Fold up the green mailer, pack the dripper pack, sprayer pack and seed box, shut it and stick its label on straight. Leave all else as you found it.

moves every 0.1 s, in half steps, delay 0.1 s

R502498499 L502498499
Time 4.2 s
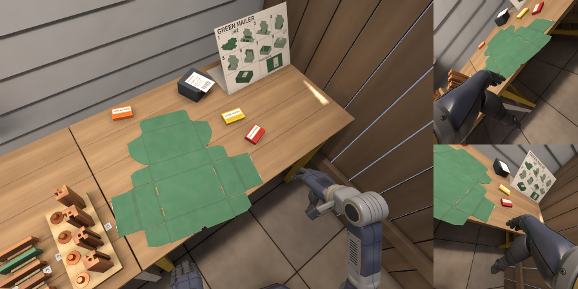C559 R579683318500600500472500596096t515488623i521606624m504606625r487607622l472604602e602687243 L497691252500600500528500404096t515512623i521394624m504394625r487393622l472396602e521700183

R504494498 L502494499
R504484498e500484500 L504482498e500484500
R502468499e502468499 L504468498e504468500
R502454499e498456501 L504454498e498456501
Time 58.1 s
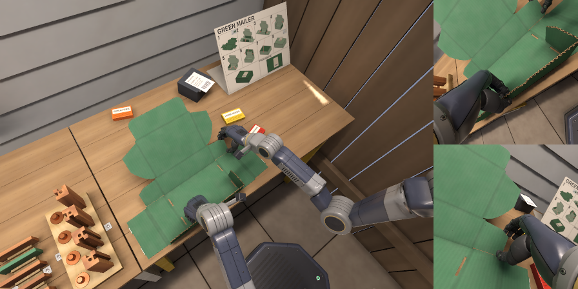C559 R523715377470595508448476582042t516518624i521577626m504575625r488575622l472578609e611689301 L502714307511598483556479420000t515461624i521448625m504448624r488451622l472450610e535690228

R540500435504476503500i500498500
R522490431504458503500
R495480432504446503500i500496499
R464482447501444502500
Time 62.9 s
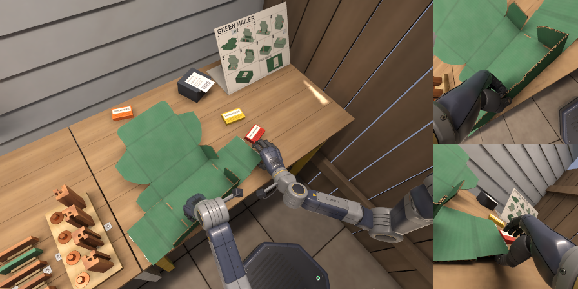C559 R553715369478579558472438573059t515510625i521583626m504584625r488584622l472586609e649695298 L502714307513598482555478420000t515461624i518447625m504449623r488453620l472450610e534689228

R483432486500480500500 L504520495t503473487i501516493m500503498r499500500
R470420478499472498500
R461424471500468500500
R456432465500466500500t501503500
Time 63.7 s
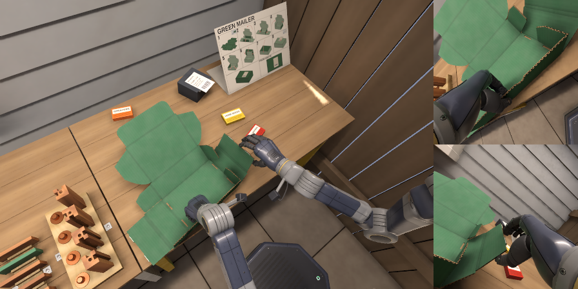C559 R535688354457579544444438555058t515510624i521583626m504584625r488584622l472586609e642695297 L503714307511598484556480419000t515461624i517448625m504449622r487453620l472450610e535690227

R483496486
R521518518t501502500
R554534545498502501500
R564540554497506499500
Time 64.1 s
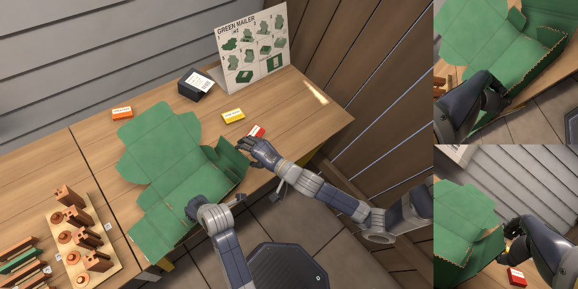C559 R539691357456579542443439555056t515512624i521583626m504584625r488584622l472586609e646695297 L503714307511598484556480419000t515461624i517448625m504449622r487453620l472450610e535690227

R558534552493510492500t501500500
R551498552481512481500t501499500
R541462546472510474500t500498500
R521464522481504481500
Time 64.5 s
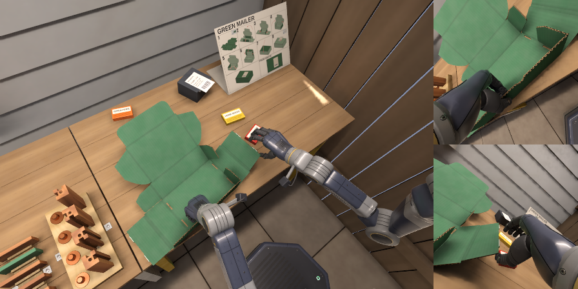C559 R551692368468588534441453566057t516511624i521583626m504584625r488584622l472586609e641695296 L503714307511598484556480419000t515461624i517448625m504449622r487453620l472450610e535690227

hold
hold
R499500498499500498500
hold
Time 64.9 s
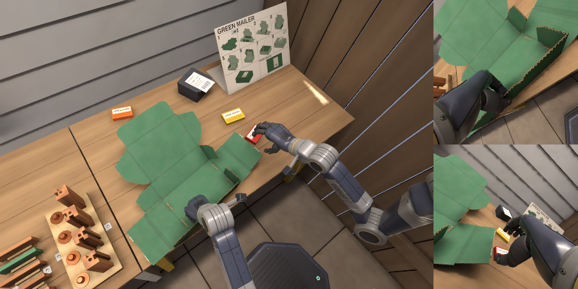C559 R552690368472591531440458568058t515510624i521583626m504584625r488584622l472586609e637695297 L503714307511598484556480419000t515461624i517448625m504449622r487453620l472450610e535690227

hold
hold
hold
R497500499e496500493
hold
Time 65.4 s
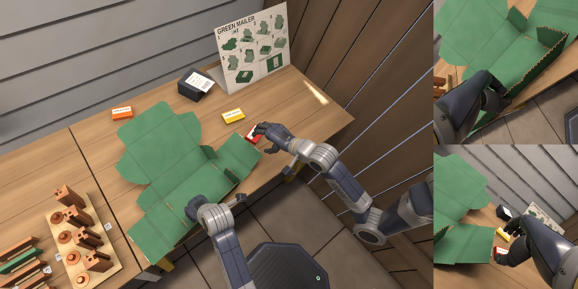C559 R552690369472591531440458568058t515510624i521583626m504584625r488584622l472586609e637695296 L503714307511598484556480419000t515461624i517448625m504449622r487453620l472450610e535690227

R496500497
hold
hold
R488494454494490497500t500504500i500496500m500496500r500496500l500496500 L508516489512496509500t503479491i503512495r501501500
R478490410485480494500t500505500i500495500m500495500r500495500l500490500 L514514483526492522500t501493498i501504499m500501500r500501500
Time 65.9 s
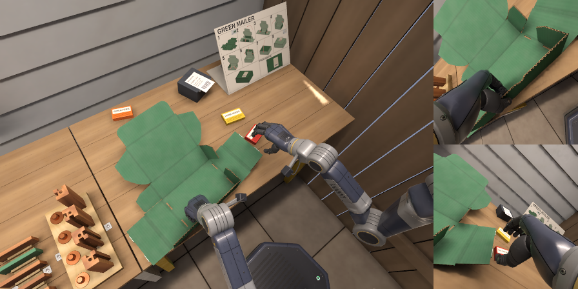C559 R551690367472591530439459568058t515510624i521583626m504584625r488584622l472586609e636695296 L502714307510598485556482419000t515461624i517448625m504449622r487453620l472450610e540691226

R475486391482476492500m500495500r500495500l500496500 L517512481532490526500t500501500i499499500m500499500r500499500l500499500
R475486395482476492500t500504500i500495500m500495500r500495500l500496500 L517508486534490525500t499501500i498498500m500497500r499497500l500497500
R479490416485480494500t499504500i500495500m500495500r500495500l500498500 L514502488533490527500t499502499i498496499m500496500r500496500l500496500e688486518
R485494440488486495500t499504500 L514500488531490528500t500499499i499500500m500499500r500499500l500499500e663466514
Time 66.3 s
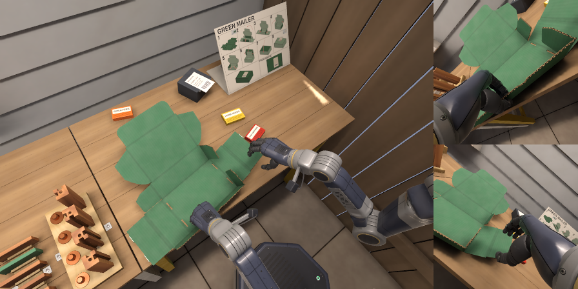C559 R545688344473595514426470560046t516516624i521576626m504577625r488577622l473579609e634695296 L505715305492599511562514423002t515464625i517446625m504448622r487451620l472448609e578694225

R496496468t500503500i500497500m500499500 L513500486524492523500t500504500i499495500m500495501r500495500l500495500e612466505
R500496488497498499500t501512498i500494498m500497499 L509498488517494514500t500509501i500489501m500490502r499484501l500487500e565474499
Rt500501500i500501500m500499500 L505498493508496507500i502488500m500489502r500485501e531486499
L503500496504498503500i503492500m500492501l500493500
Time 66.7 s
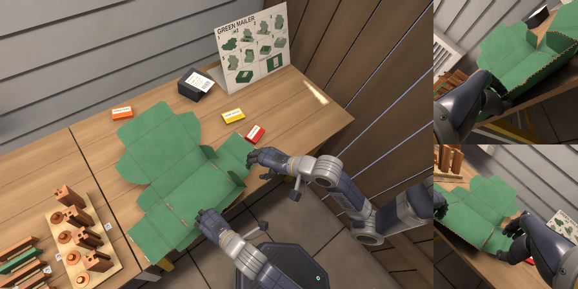C559 R544687338474596509423474558033t516524624i521570625m504573625r488575622l472577609e632695296 L506714303477594526563535430016t515470624i516439625m504439624r487440621l472439610e595688225

L501500497501500502500t500502500m500496501r501496500l501494500e498502492
Ri500501500 Li503499501e489504483
Le485506481
L504498498t500506500i501495500m500494500r500494500l500494500
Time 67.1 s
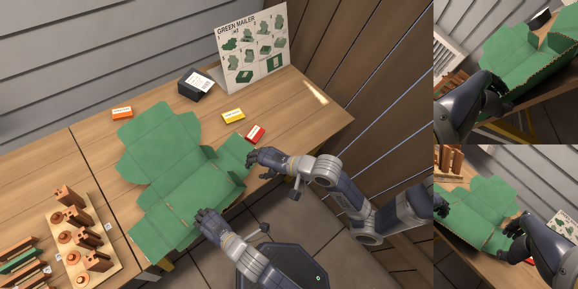C559 R544687338474596508423474558039t515520624i521574626m504574625r488575622l472577609e632695296 L506714303476593526563536431024t515473625i520433626m504434625r487433621l473431610e594689223

L505498497
R502500499 L509482491501500502500
L519454481e511492483
R501502497t500503500i500499500r500498500l500498500 L526436472t500503500i500496500m500497500r500497500l500496500e506494478
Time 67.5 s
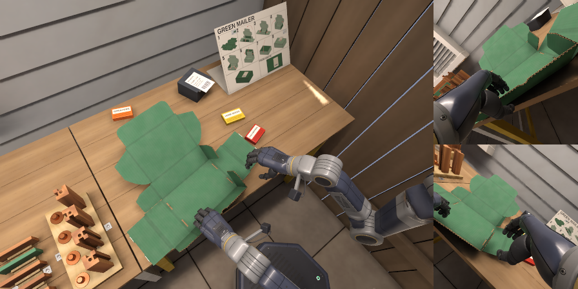C559 R544687338474596508423474558039t515520624i521574625m504574625r488575622l472577609e632695296 L508711302475593527562536431035t515478625i521428625m504428625r487427621l473426610e595688221

R497504490503500501500t501510498i500495499m500498499 L519434469498500496500t500503500e500498488
R486514471505504502500t500503500i500498500m500499500l500498500 L489450467496494489500e467516511
R469534439510510501500t500498500 L440472465488488479500e398540531
R456548415515514503500 L403490460484486470500
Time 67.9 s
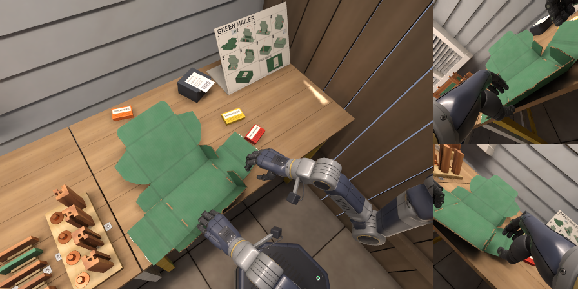C559 R542690334474596512424472559031t515525624i521571625m504573625r488573622l472575609e635695296 L508699295480595524566531432041t515481625i521425625m504425625r487425621l473422610e586691222

R451550406516514505500 L389496456483484468500
R457552425514510504500t500503500i500496500m500496500r500496500l500496500 L397494458484484470500
R469552472 L417492465487488475500
R480552509t500502500i500499500m499500500 L445494475490492482500
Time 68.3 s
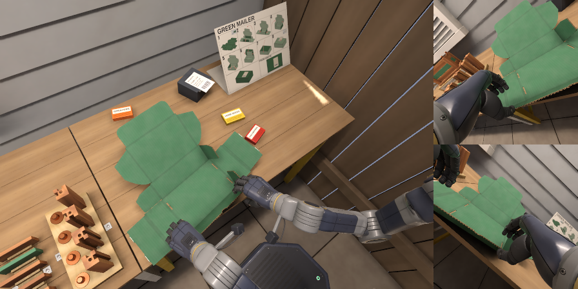C559 R531701318473593524430464562032t515523624i521570625m504571625r488571622l472572609e636695296 L485698286500599510578506438041t515481625i521425625m504425625r487425621l473422610e552694226

R483552523499500503500t501510498i500495499m500498499 L478496489
R485548522t500503500i500495500m500495500r500495500l500495500
R488538516t500502500m500496500r500495500
R492524511t499500501i500496500m500496500r500495500l500495500
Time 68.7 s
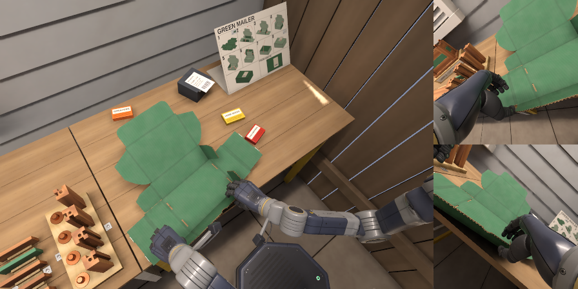C559 R527712322473593524430464562021t516529623i521565625m504567625r488566622l472568609e636695296 L481698284506600507580500440041t515481625i521425625m504425625r487425621l473422610e547693226

R496510505t500502501i500495500m500496500r500495500l500494500
R501502502i500495500m500496500r500495500l500494500
Rt500504500i500496500m500496500r500494500l500494500
R503500501t500505500i500495500m500496500r500494500l500494500 L503498501
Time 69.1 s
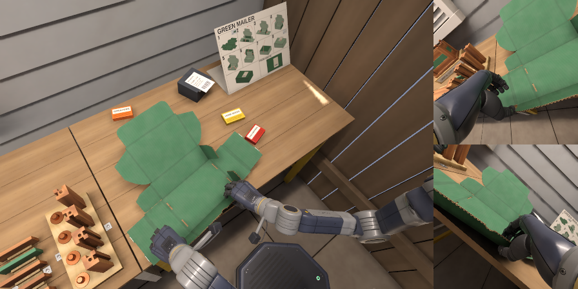C559 R526715323473593524430463562015t515531625i521559625m504562625r488560622l472561609e636695296 L480698283505600507580500440041t515481625i521425625m504425625r487425621l473422610e547693226

Rt500505500i500495500m500496500r500494500l500494500
Rt500505500i500495500m500496500r500494500l501494500
Rt500505500i500495500m500496500
R497498504497500495500t500505500i500496500m500496500
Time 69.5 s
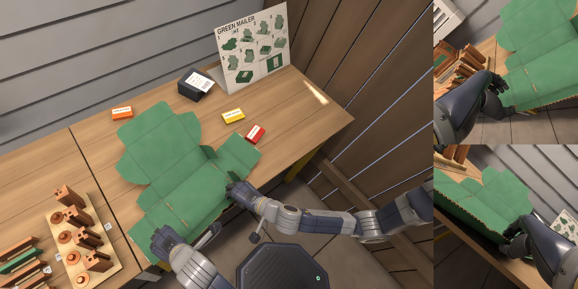C559 R526715323473593524430463562004t515536625i521554626m504557625r488552622l472554610e636695296 L480698284505600507580500440041t515481625i521425625m504425625r487425621l473422610e547693226

R490494510491500487500t500500499i500499499m500496500
R489492513488500486500t500500499m500496500
R495494507492500493500t500509498i499495499m500500499r500496500l500497500
Rt502520494i499490497m500498498
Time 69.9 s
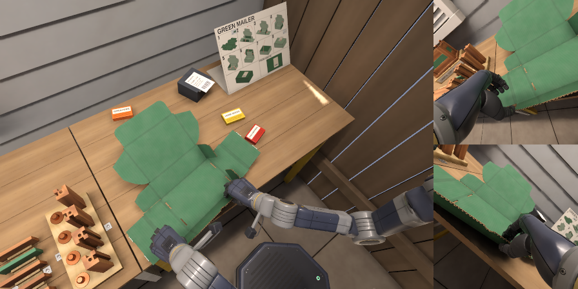C559 R524714325480596518428473564002t515536625i521553625m504552625r488551622l473552610e629694294 L480698284505600507580500440041t515481625i521425625m504425625r487425621l473422610e547693226

Rt503529488i499485494m500496497r501496498
Rt503531486i498483492m500495497r501493496
Ri498485493m500496498
Rm500498499r501496498
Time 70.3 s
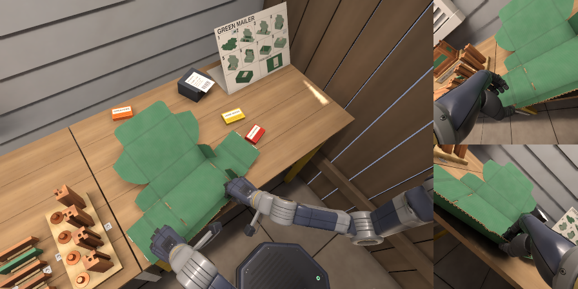C559 R524714325480596518428473564000t517537625i525549625m504550623r487549622l473550610e629694294 L481698284505600507580500440041t515481625i521425625m504425625r487425621l473422610e547693226

R504500498r501496498 L503498501
hold
R504498500
hold
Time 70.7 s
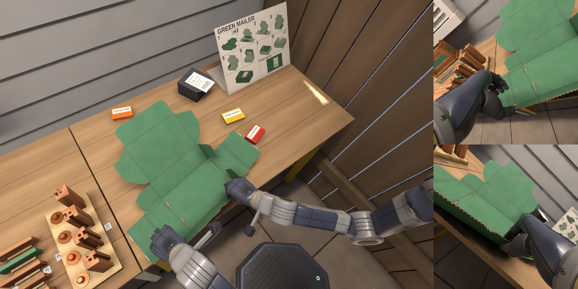C559 R524714325480596518428473564000t513538625i517550625m504551623r487549622l473550610e629694294 L481698284505600507580500440041t515481625i521425625m504425625r487425621l473422610e547693226

hold
R498498505490502485500
R494498510478502473500e430484481
R491496509472500470500
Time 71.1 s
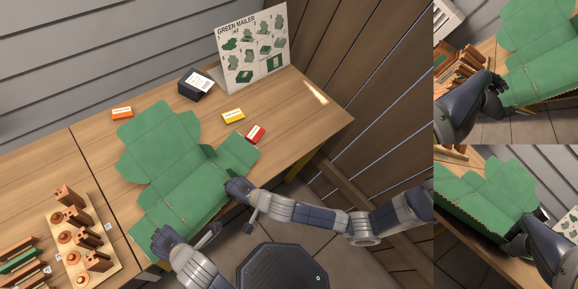C559 R524714326490599510426486566000t513538625i517550625m504551623r487549622l473550610e622693293 L481698284505600507580500440041t515481625i521425625m504425625r487425621l473422610e547693226

R490498508471500468500
R491498509473500467500t506531486i502485493m501499500
R493498508475500470500
R497504504483500482500 L504504500
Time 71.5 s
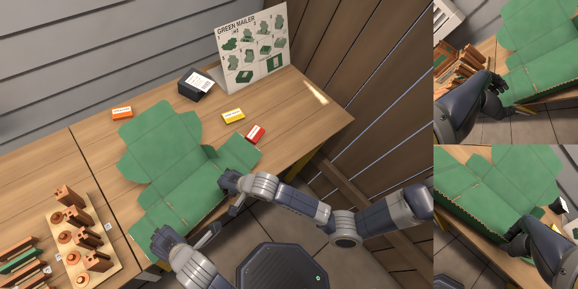C559 R522714327513599489427517566000t516537625i523550625m505551623r487548621l473550610e605686292 L480698284505600507580500440041t515481625i521425625m504425625r487425621l473422610e547693226

R501508502493500492500t502531485i497488494 L504512503
R504508500 L501534506
L497558511
Rt502530486i498484493 L495570512
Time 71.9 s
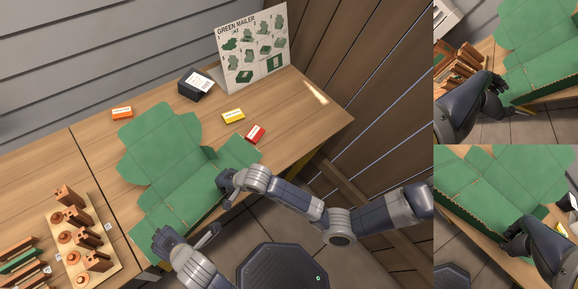C559 R522714327516598486427521565000t516539624i521552626m505552624r487550622l473550610e603685293 L480705285505600507580500440041t515481625i521425625m504425625r487425621l473422610e551694226

L493564515
R504508503 L476538536500506500500
Ri502483492m500497499 L463510557500514500500
L469498569501532502500
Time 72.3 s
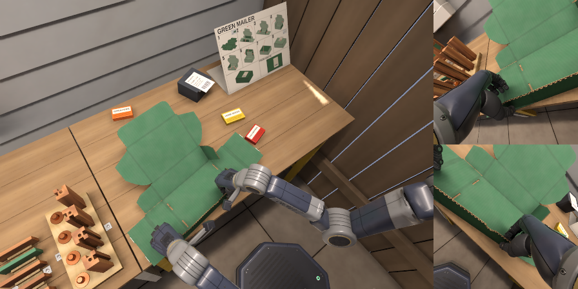C559 R522714327516598486427521565000t515540624i518553626m505552624r487549621l473550610e602684293 L475715293506600507576499436042t515482625i521425625m504425625r487425621l473422610e547693227

L489498576501550502500
L514496576501562502500
L535496572501572502500t502498499e438474511
L551498561500576500500
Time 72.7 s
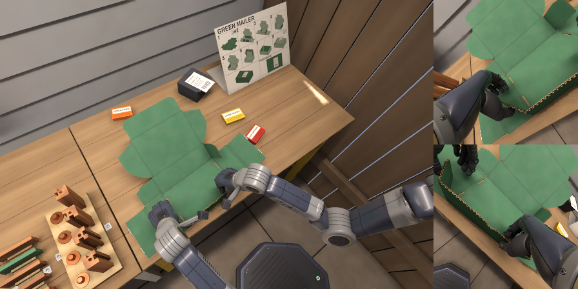C559 R522714327516598486427521565000t517540624i521553626m505551624r487548621l473550610e603685293 L477714309508600503540500408042t513482624i521425625m504425625r487425621l473422610e532688230

L565498549500576500500t503499500
L576498534502572499500t504499500
Rt500529487i499482493 L579498519502564499500
L573498504502548499500t503498500
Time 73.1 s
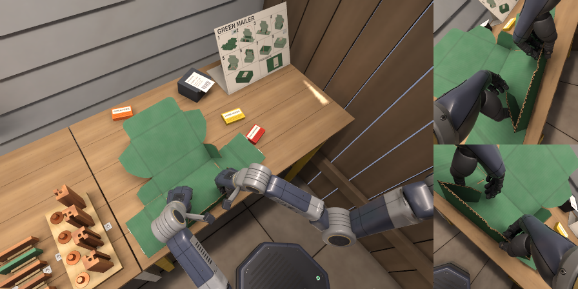C559 R522714327516598486427521565000t516540624i519553626m505551624r487548621l473550610e603685293 L492715316509600499486500401042t515482624i521425625m504425625r487425621l473422610e526685234

Ri500481492 L561498494500532500500
Ri503480491 L536498494500516500500
hold
Rt502530486i499484493 L494496501500494500500t502500501
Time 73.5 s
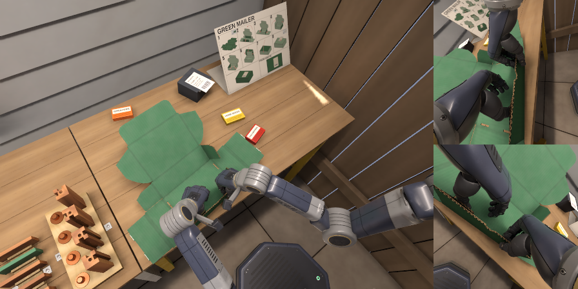C559 R522714327516598486427521565000t515538625i520551626m505551624r487549621l473550610e603685293 L500714315508600498471500404041t515481624i521425625m504425625r487425621l473422610e527686233

L479488503500484500500
Ri498486494m500498499 L458470502500468500500
Ri494489495r501497499 L441454500500452500500
L437442493500446500500t500501500
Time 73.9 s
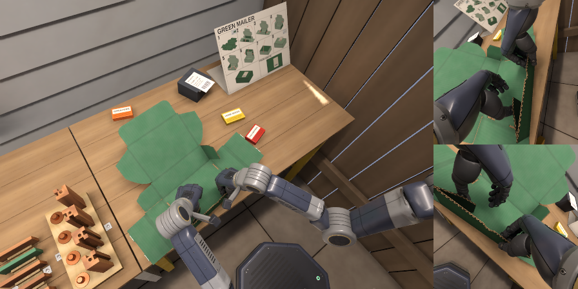C559 R522714327516598486427521565000t517538625i525551626m505551624r488549621l473550610e603685293 L491709316509600500493500400041t516481625i521425625m504425625r487425621l473422610e526685234

Ri494487494 L438436486500446500500
Rt500530486i496485493r501496498 L431446494502450499500t499501499
L420462507504454500500
Ri499483493 L409480520506460499500t499500500
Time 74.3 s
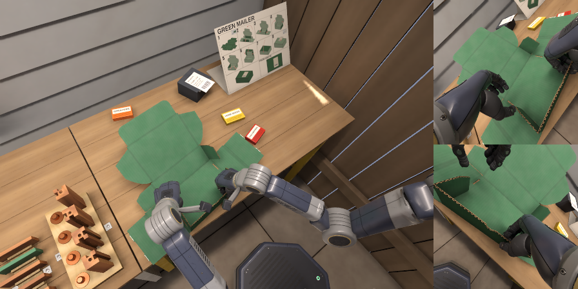C559 R522714327516598486427521565000t515539625i521552626m504552624r488550622l473550610e603684293 L475697316509599505531502405042t516482624i521425625m504425625r487425621l473422610e521681235

L407490526508466498500e462468518
L440496519504480500500
Ri502482492 L483498507501494502500
L503500501
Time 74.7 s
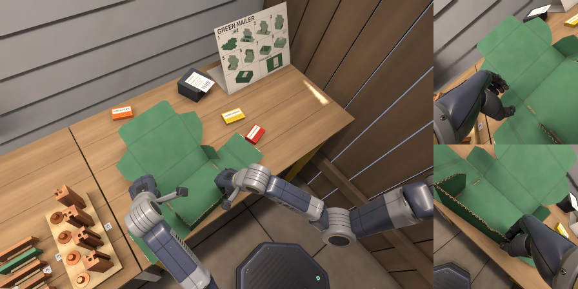C559 R522714327516598486427521565000t514539624i517552626m504552624r488550622l473550610e603684293 L462696320510599509546504411042t515482625i521425625m504425625r487425621l473422610e515677238

L504500500501500502500
hold
L495498503501498502500
L456496515504484500500
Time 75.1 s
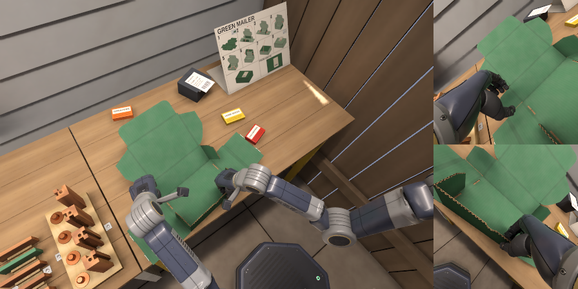C559 R522714327516598486427521565000t514539625i519552626m504552624r488550622l473550610e603684293 L461696320509599510547505412042t515482625i521425625m504425625r487425621l473422610e515677238

L415496528508470498500
L397494533510464497500
L396496532511464499500
L410502527509468500500
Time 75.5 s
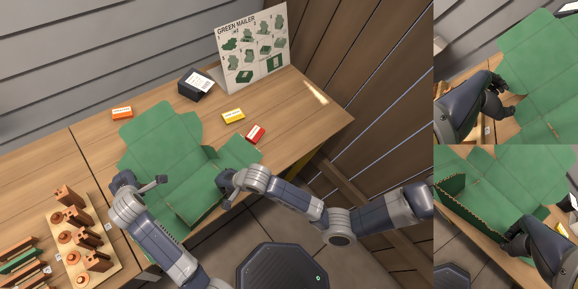C559 R522714327516598486427521565000t514539625i519552626m504552624r488550622l473550610e603684293 L440696327508598519567509426042t515481625i521425625m504425625r487425621l473422610e508668246

L432516521507472501500
L481546503505482502500
L528574485
L548570471
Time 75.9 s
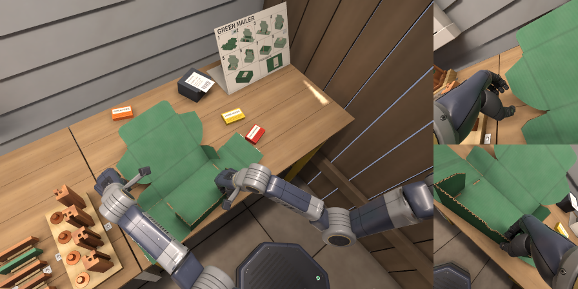C559 R522714327516598486427521565000t514539625i519552626m504552624r488550622l473550610e603684293 L435705328506597523576511436042t515481625i521425625m504425625r487425621l473422610e510668248

L551550468
Rt503529487 L551542468e539546463
L551538468
L549518464
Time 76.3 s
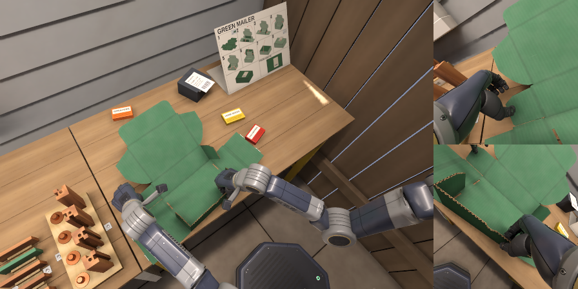C559 R522714327516598486427521565000t514539625i519552626m504552624r488550622l473550610e603685293 L445715321505597523576512436042t515481625i521425625m504425625r487425621l473422610e519680240

L548496462501504502500
L554490457507514508500
L563492457511528512500
L568484479514544513500i501503500
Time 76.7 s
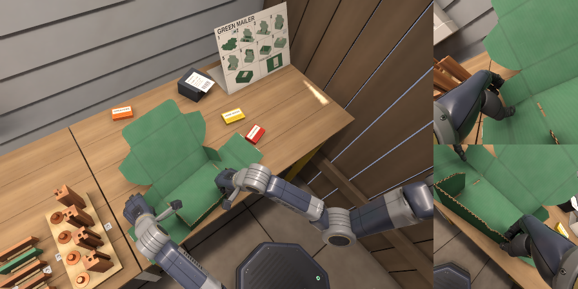C559 R522714327516598486427521565000t514539625i519552626m504552624r488550622l473550610e603684293 L456714311502596528568519430043t515481625i520423625m504425625r487425621l473422610e532688231

L566472507515556510500i501503500
L555480538510558506500i501503500
L541498562504546503500
L532516571500510500500
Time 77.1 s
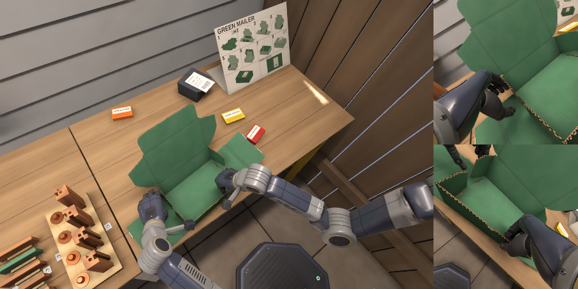C559 R522714327516598486427521565000t514539625i519552626m504552624r488549622l473550610e603684293 L468711318509594533536528411041t515482625i521427625m504425625r487425621l473422610e530687231

L526526568499476498500
L516522555500460500500i501499500
L505512538500460500500i500498500
L500504521501474502500
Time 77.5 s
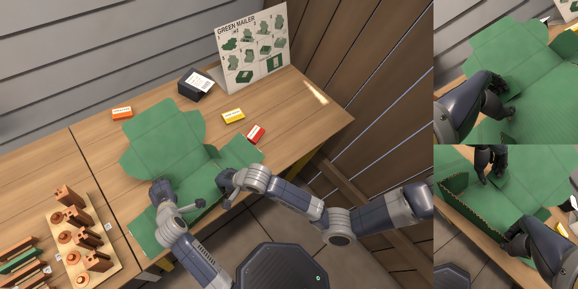C559 R522714327516598486427521565000t515540625i519552626m504552624r488549622l473550610e603685293 L471716330502594534555527421040t515482625i522427625m504425625r487425621l473422610e534689235

L498498505501492502500i500497501
L500486487500508500500
L500468470500520500500
L500448459500528500500i500499500
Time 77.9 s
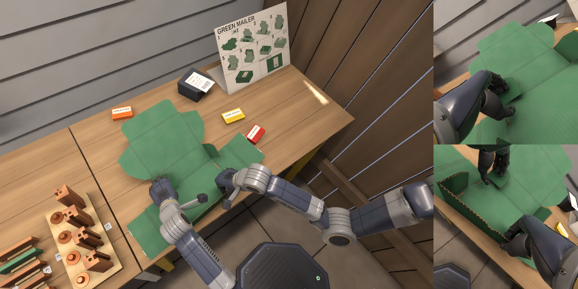C559 R522714327516598486427521565000t515540625i519552626m504552624r488549622l473550610e603684293 L471713328503594534552527419042t515482625i522424626m504425625r487425621l473422610e533689234

L497434454500528500500
L492422456500516500500i500500499e466484484
L491418462500506500500e467484486
L490426469
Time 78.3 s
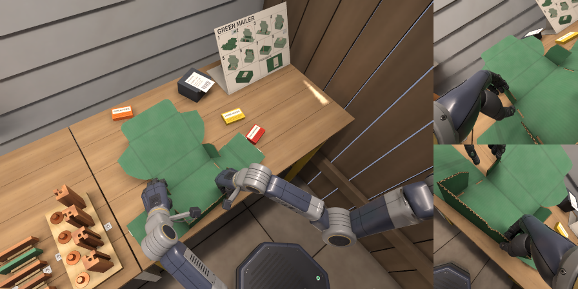C559 R522714327516598486427521565000t515540625i519552626m504552624r488549622l473550610e603685293 L469697319507594533541528413042t515482625i521425625m504425625r487425621l473422610e527686231

Rt503528487i501481491r500497498 L492442477
L497466486
hold
hold
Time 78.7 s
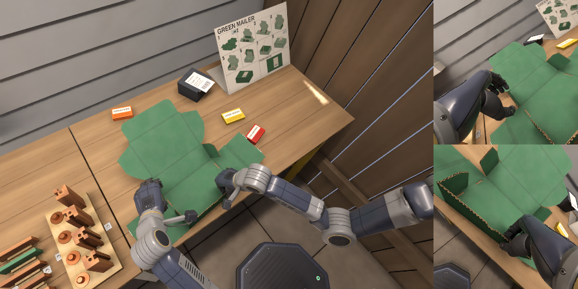C559 R522714327516598486427521565000t515540624i519552626m504552624r487549621l473550610e603685293 L468689315507594533541528413042t515482625i521424625m504425625r487425621l473422610e524684230

hold
Ri500482492r500498499
R514508504
R529508511499502498500
R545508519499504498500i498483493
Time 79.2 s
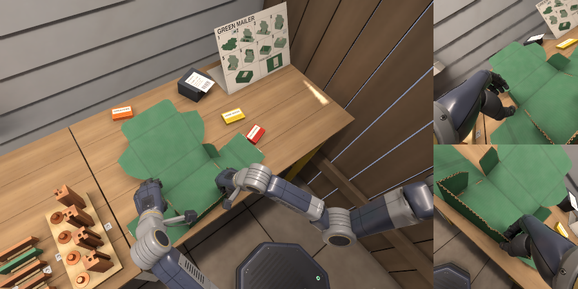C559 R523714328516598486427521565000t516540625i521553626m505552624r487549621l473550610e604685293 L468689315507594533541528413042t515482625i522424625m504425625r487425621l473422610e524684230

R549508523500506500500
R550508525i497487495r501497499
R549506523499504498500i494493497
R539508517499504498500
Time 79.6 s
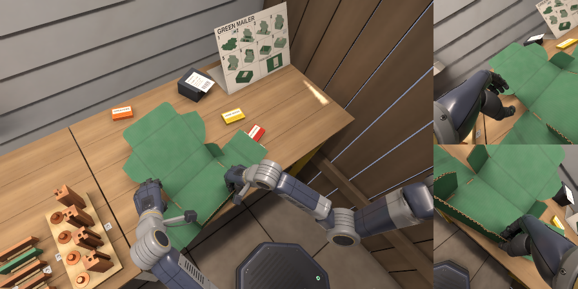C559 R532714332515598486429521567000t518539625i525552626m505552624r487551622l473550610e610689294 L468689315507594533541528413042t515482625i522424625m504425625r487425621l473422610e524684230

R522508511t500528487i496487495r501495498
R513508507t500527487i497484493
hold
Ri496485494
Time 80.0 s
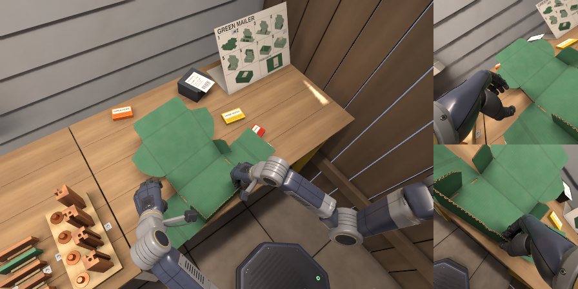C559 R535714334515598485430521568000t517540624i525553626m504553624r487551622l473550610e612689294 L468689315507594533541528413042t515482625i522424625m504425625r487425621l473422610e524684230

Rt499528487i494488495r501495498
hold
Ri496484493m500496498
Rt499527488i498482492
